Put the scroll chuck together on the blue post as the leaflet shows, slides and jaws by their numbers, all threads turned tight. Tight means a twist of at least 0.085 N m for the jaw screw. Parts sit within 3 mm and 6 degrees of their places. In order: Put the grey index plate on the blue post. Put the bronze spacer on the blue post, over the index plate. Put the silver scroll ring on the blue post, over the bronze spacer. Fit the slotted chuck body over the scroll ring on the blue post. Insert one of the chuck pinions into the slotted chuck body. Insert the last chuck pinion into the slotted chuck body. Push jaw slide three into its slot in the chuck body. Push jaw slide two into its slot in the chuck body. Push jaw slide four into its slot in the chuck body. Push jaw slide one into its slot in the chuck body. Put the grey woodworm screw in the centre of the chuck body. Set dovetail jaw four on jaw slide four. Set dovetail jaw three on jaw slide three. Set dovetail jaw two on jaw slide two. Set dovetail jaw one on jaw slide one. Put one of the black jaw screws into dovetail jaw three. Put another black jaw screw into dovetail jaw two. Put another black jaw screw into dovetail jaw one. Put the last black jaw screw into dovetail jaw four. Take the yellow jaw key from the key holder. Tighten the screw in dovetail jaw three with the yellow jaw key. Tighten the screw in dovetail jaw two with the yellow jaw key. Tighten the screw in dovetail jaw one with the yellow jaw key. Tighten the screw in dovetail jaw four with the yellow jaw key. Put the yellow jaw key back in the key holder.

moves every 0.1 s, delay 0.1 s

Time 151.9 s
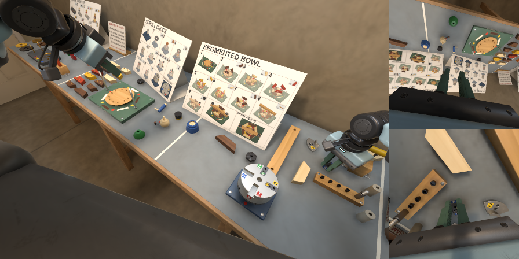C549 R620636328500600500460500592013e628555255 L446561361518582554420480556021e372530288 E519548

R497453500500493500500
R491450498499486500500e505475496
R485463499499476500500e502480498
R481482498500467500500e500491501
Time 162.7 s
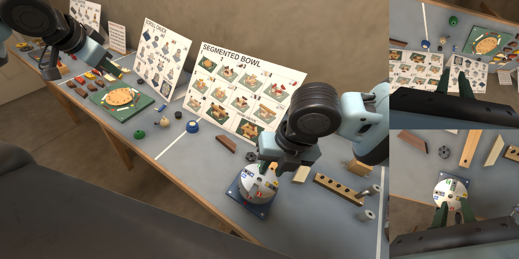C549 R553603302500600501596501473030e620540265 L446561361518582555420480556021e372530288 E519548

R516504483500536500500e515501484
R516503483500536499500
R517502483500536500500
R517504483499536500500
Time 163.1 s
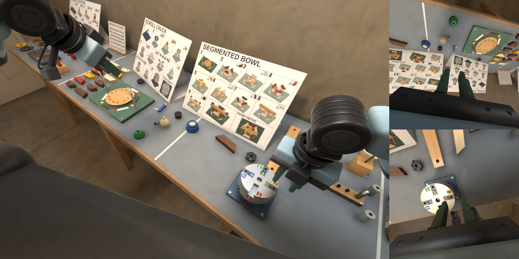C549 R561604295500600501569501427030e627540257 L446561361518582555420480556021e372530288 E519548

R516504483499536500500
R516503483500536500500e513500480
R517503483500536500500e513499479
R517502483500536500500
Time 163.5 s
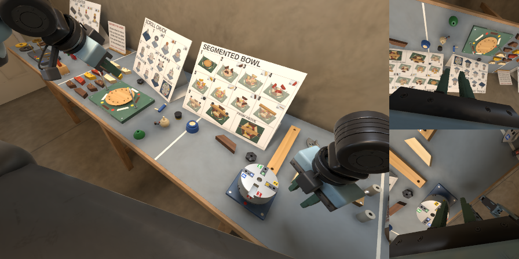C549 R568606288501600501521501402030e633541248 L446561361518582555420480556021e372530288 E519548

R516503483499535500500
R516503483499535500500
R515504484500534500500
R513504486500529500500
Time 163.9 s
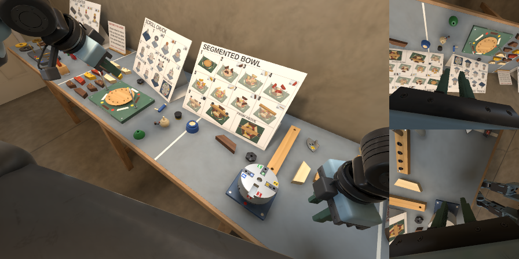C549 R575607280501600500469500405030e638543238 L446561361518582555420480556021e372530288 E519548

R511505489500523500500
R507509493500514500500e502501491
R503512497499506500500
R500507500500502500500
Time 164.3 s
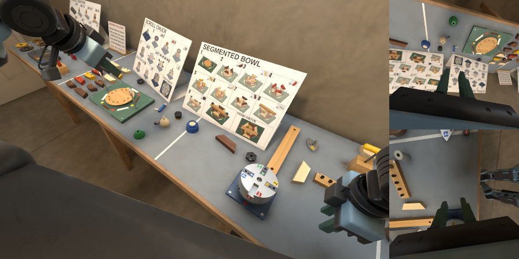C549 R578611277500600500448500415030e640544234 L446561361518582555420480556021e372530288 E519548

R500503500
hold
hold
B500500499
B500497491
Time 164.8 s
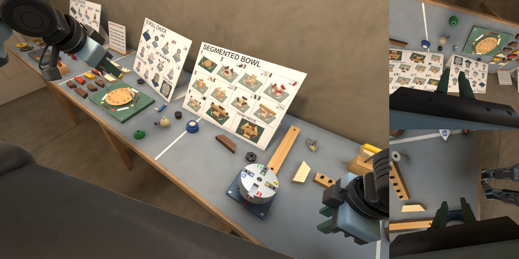C549 R578611277500600500448500415030e640545234 L446561361518582554420480556021e373530288 E519548

B499492475
B497487458
L503499499501500500500 B496483445
B496481437
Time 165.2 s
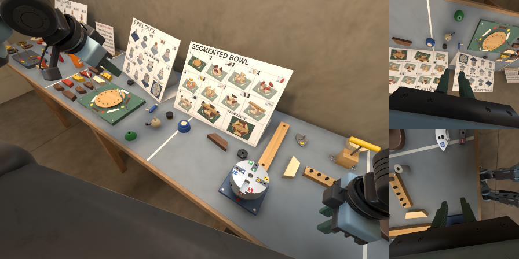C549 R578611277501600500448500415030e642545230 L446562361518582554420480556021e375530290 E519548

B496481434
B496481436
R499500500 B496483445
B497487458
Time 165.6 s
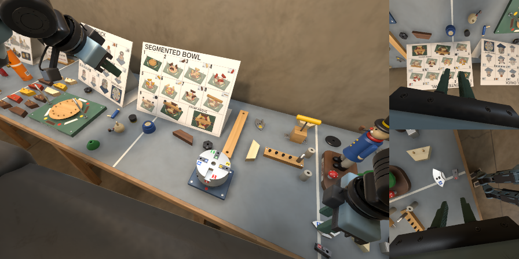C549 R578611277500600500448500415030e641545231 L446562361518582555420480556021e374530289 E519548

B498493474
hold
hold
hold
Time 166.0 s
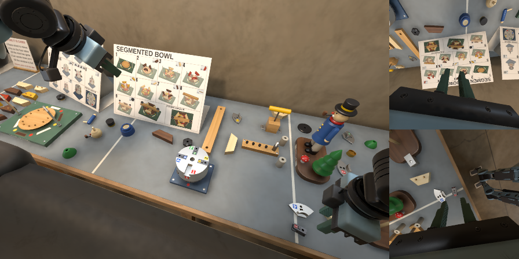C549 R578611277500600500448500415030e640545234 L446561361518582555420479556021e372530288 E518548

hold
hold
E496501
E477508
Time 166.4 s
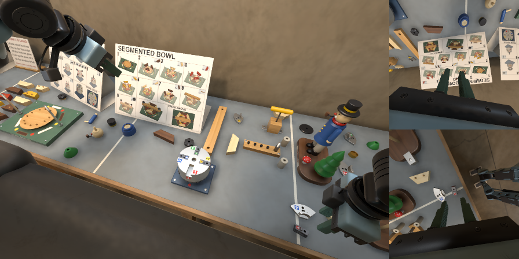C549 R578611277500600500448500415030e640545234 L446561361518582555420480556021e372530288 E518548

E446520
E414531
E395537
E397537
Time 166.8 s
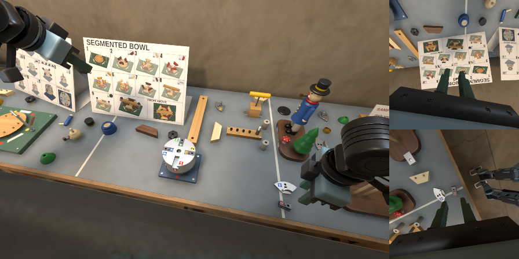C553 R565610295501600500469500405030e635543267 L417560345504582558409480536021e362529256 E505553

E419529
hold
hold
hold
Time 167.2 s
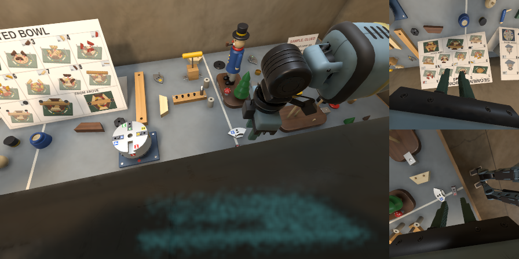C560 R540607313500600500502500400030e616541311 L384558312485582556402480504021e362526210 E485560

hold
hold
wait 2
R499509500
R498518501
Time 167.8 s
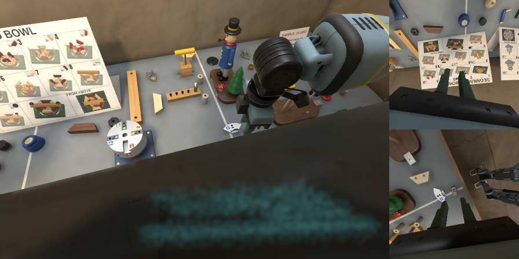C561 R540608313500600500503500400030e615541312 L383557311485582556402480503021e362526209 E485560

R498522501
R499521500
R500516500
R500511500
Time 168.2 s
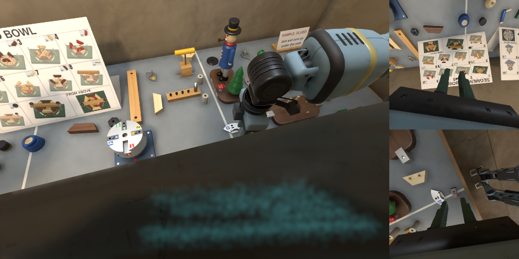C561 R539617313501600500503500400030e614546312 L383558311485582556402480503021e362526209 E485560

hold
hold
R500500500
hold
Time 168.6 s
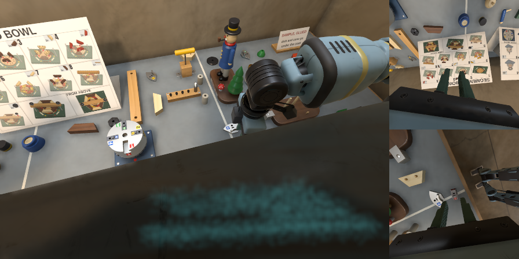C561 R539619313500600500503500400030e614546312 L383557311485582556402480503021e362526209 E485560

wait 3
R505511500500499500500
R509523500
R509528500499499500500
R506525501
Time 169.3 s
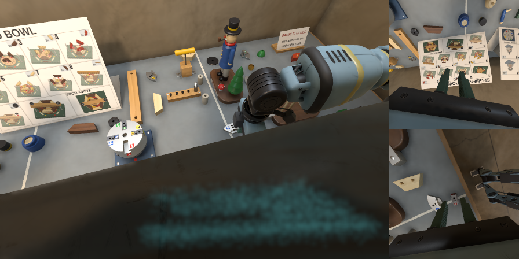C561 R542628313501600499505499400030e615550311 L383557311485582556402480503021e362526209 E485560

R503520500500499500500
R501513500e498503501
R500506500
hold
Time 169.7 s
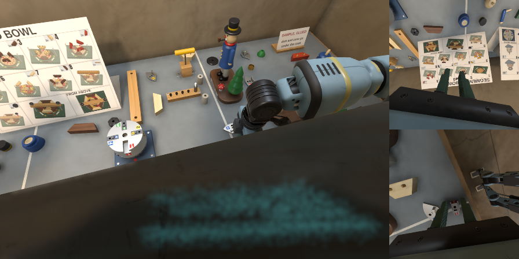C561 R543633314501600499505499400030e615552311 L383557311485581556402480503021e362526209 E485560

hold
hold
R500500500500500500470
hold
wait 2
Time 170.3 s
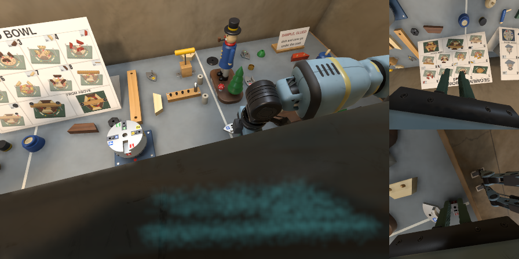C561 R543633314501600499505499400013e615552311 L383558311485582556402480503021e362526209 E485560

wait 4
R500487500
R498473499500501500500
R488464496500505500500
R476463492500511500500
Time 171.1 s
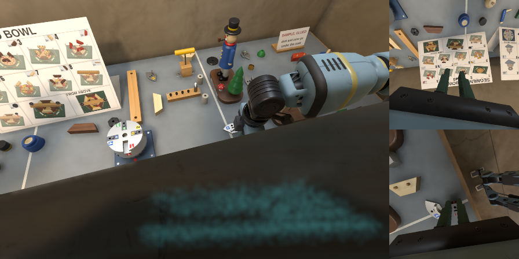C561 R542625313501600500504500400013e615549311 L383557311485581556402480503021e362526209 E485560

R461472488500518500500e465491524
R450484484500523500500e450497529
R445489483500524500500e441502528
R444489482500525501500e440503523
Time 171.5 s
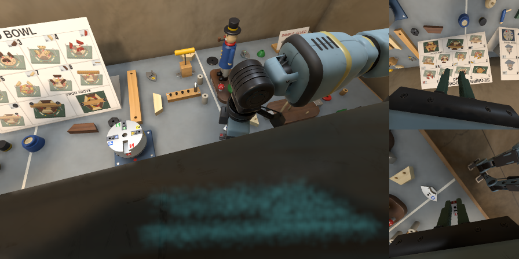C561 R524615307501600500476500403013e595547322 L383558311485582556402480503021e362526209 E485560

R445490482500526501500e439502517
R445489483500525501500
R445489483500525500500
R445490482499526500500
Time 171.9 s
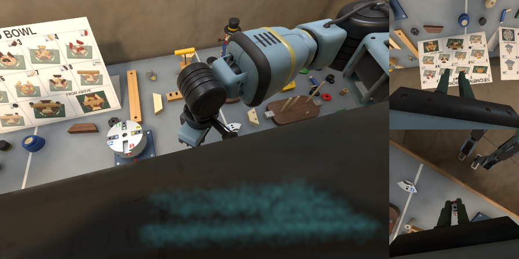C561 R500610300501600500442500419013e568548328 L383557312485581556402479503021e362526209 E485560

R445489482500525501500
R445489483500525501500e443497493
R447490483500524501500e446495489
R450491484500523501500
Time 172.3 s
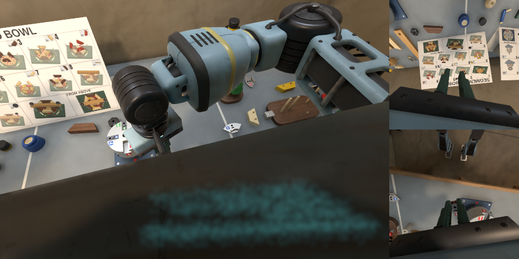C561 R476606292501600500416501446013e542547324 L383558311485582556402480503021e362526209 E485560

R458493487500520501500
R468498490500515500500
R481504494500509500500
R491509497
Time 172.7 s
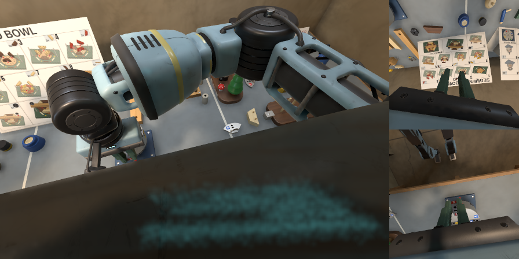C561 R460604287501600500405501470013e529548319 L383558312485582556402480503021e362526209 E485560

R498507500500501501500
R500502501
hold
hold
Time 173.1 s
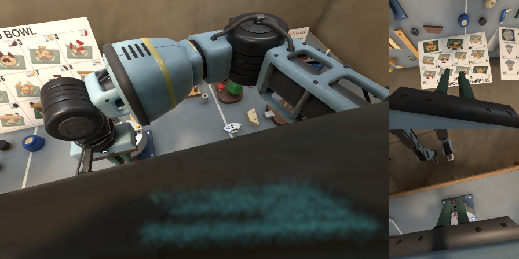C561 R458606287500600499404500472013e528549319 L383558312485582556402480503021e362526209 E485560

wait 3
R500507500
R499514501
R499514501
R499509502
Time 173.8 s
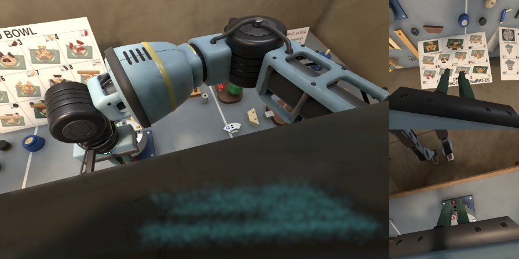C561 R458610287500600499404500472013e528551319 L383558312485582556402480503021e362526209 E485560

R500505501501499500500
hold
R500499499500500500500
R500499500
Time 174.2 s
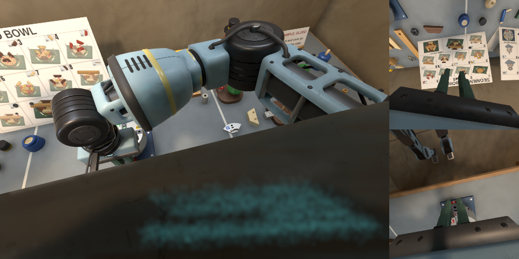C561 R458612287500600500404500471013e528552318 L383558312485582556402480503021e362526209 E485560

hold
hold
R500500501
R499500502
R499500503
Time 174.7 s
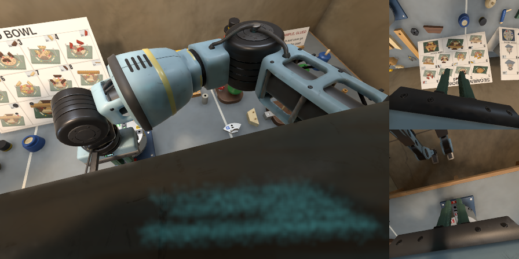C561 R458612287500600500404500472013e528552318 L383558312485582556402480503021e362526209 E485560

R499501502
R499501502
R500501501
R499501502
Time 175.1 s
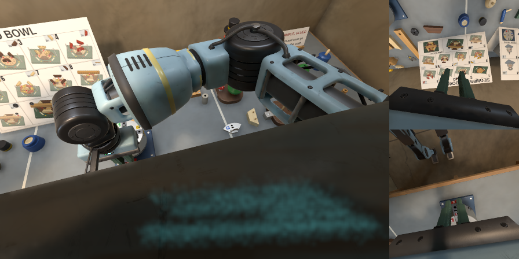C561 R458612288500600500404500472013e528552318 L383558312485582556402480503021e362526209 E485560

R499500504
R499500506
R499501506
R498501505
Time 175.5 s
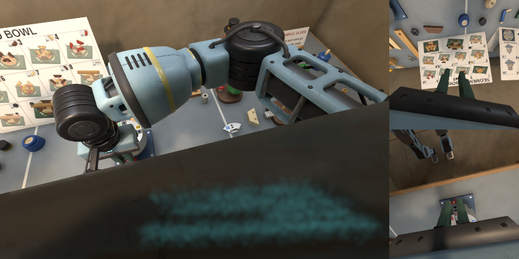C561 R457612290500600500404500472013e528552319 L383558312485582556402480503021e362526209 E485560

R498500505
R498500505
R499500506
R499500504
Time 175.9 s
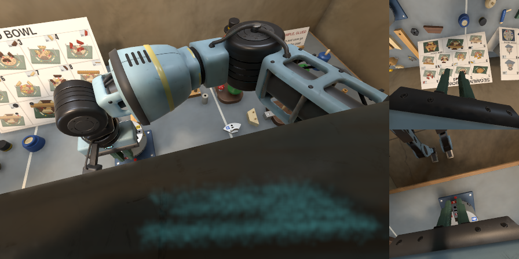C561 R457612292500600500404500472013e528552319 L383558312485582556402480503021e362526209 E485560

hold
hold
R500500500
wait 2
R500500500500500500510
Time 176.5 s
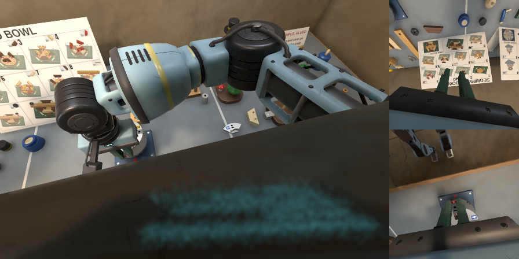C561 R456612293500600500404500472013e529552319 L383558312485582556402480503021e362526209 E485560

R500501500500500500508
hold
hold
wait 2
R502500494e499497501
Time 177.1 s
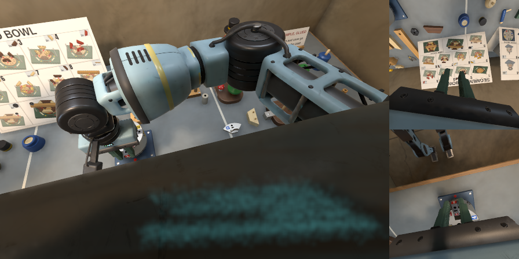C561 R456612293500600500404500472021e529552319 L383558312485582556402480503021e362526209 E485560

R505500488e500497501
R509500492
R512499500
R509500506
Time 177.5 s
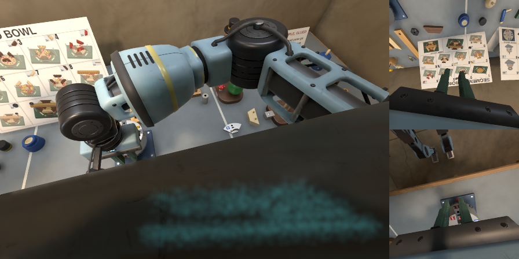C560 R460612290500600500404500472021e531551320 L383557311485581556402480503021e362526209 E485560

R503500509
R498500509
R498500508
R498500506
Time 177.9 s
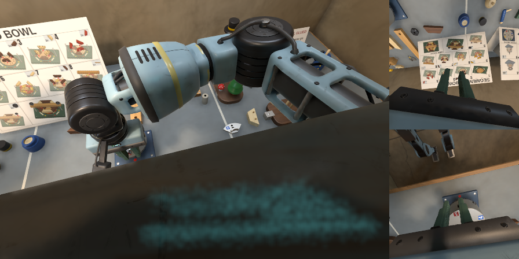C561 R460612293500600500404500472021e532551320 L383558311485582556402480503021e362526209 E485560

R499500504
R499500502
R500500502500500500500
hold
hold
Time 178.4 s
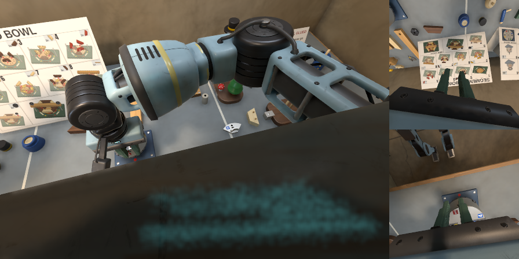C560 R460612294500600499404500471021e532551320 L383557311485581556402480503021e362526209 E485560

hold
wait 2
R501489498
R503477496500501500500
R508467505500506500500
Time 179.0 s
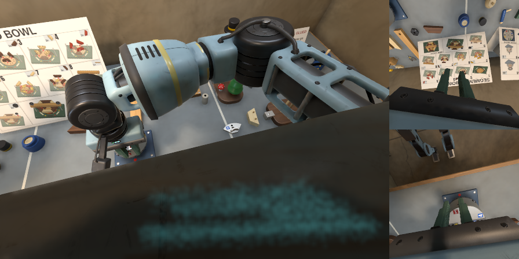C561 R460608293500600499404500471021e532549321 L383557311485582556402480503021e362526209 E485560

R514466520500513500509
R522481536500521500500e530487511
R528499547500527500500
R531507551500530500500
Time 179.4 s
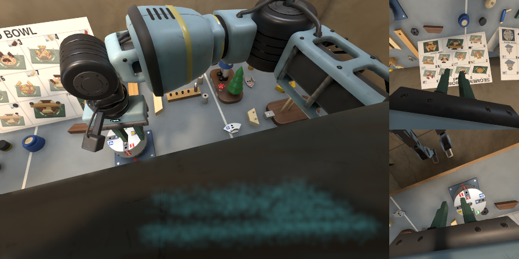C560 R468598305500600499400500495030e544544325 L383558311485581556402480503021e362526209 E485560

R531508551500530500500
R531508551500530500500
R530508552501530500500
R530507552501530500500e528500502
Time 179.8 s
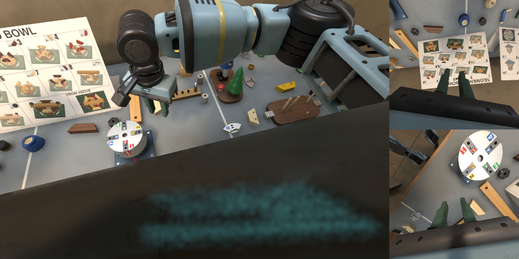C561 R481602327499600499408500540030e560546328 L383557311485581556402480503021e362526209 E485560

R531507551500529500500e525500501
R531507551500529500500e521502500
R531508551501530500500e516503499
R530508549501529500500e512503499
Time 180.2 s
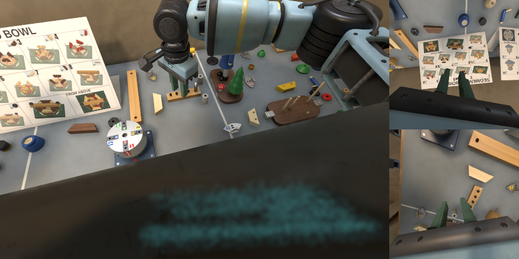C561 R494605349499600500434500576030e569547327 L383557311485581556402480503021e362526209 E485560

R528507547500527500500e507503499
R524508540500523500500e502503500
R519508531501518500500
R511511518501510500500
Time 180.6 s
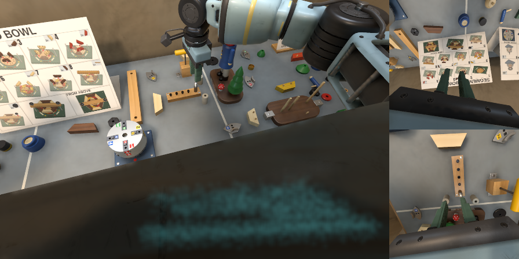C561 R506609369500600500470500595030e571548327 L383558311485582556402480503021e362526209 E485560

R504511508501504500500
R501508502
R500503500
hold
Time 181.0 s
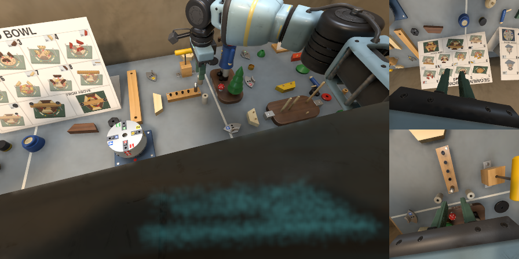C561 R507612372500600501474499596030e570550327 L383557311485582556402480503021e362526209 E485560

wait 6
R499500500
hold
hold
hold
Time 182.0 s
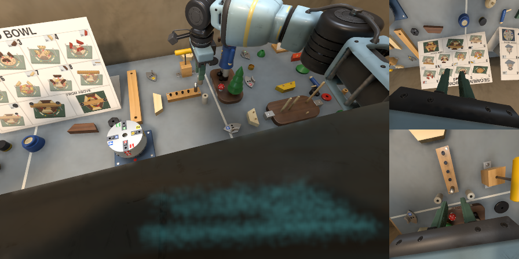C561 R507612372500600501473499596030e570550327 L383557311485582556402480503021e362526209 E485560

R493511498499500499500
R487523496
R489531496499499499500
R496531499
R500525500
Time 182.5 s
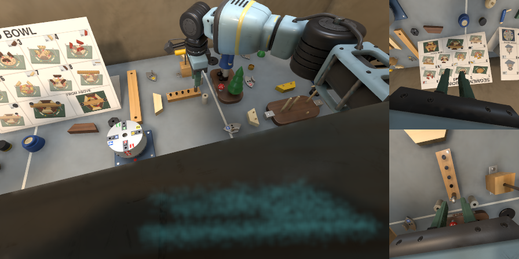C561 R503622370501600500473501596030e565556326 L383558311485582556402480503021e362526209 E485560

R501516500
R500508500
hold
hold
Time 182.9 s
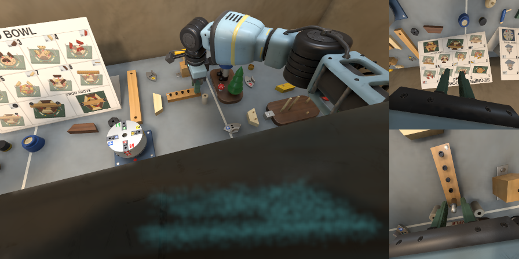C561 R503628370501600500473501596030e564559326 L383557311485581556402480503021e362526209 E485560

hold
R500500500500500500470
hold
hold
hold
